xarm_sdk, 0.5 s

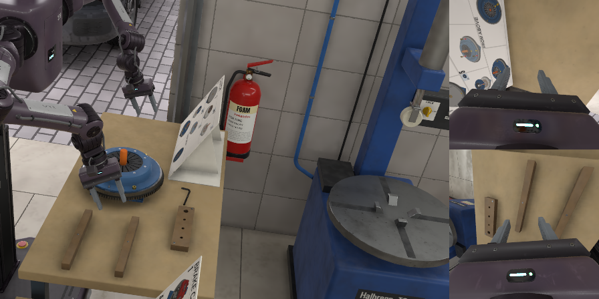R 395 -302 150, 39 -9 -92, -89 -30 -35, 60. L 393 296 151, 38 8 -92, -92 8 -38, 59. Base. Camera 644 -1544 1119, 3 86 -51, 99 5 15
right.set_servo_cartesian([394.9, -301.6, 150.1, -159.4, -11.1, -75.8])
right.set_gripper_position(463)
left.set_servo_cartesian([392.9, 296.1, 150.9, -157.7, 5.9, -92.7])
left.set_gripper_position(460)
base.move(0.0, 0.0, 0.0)

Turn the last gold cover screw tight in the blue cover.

finish()
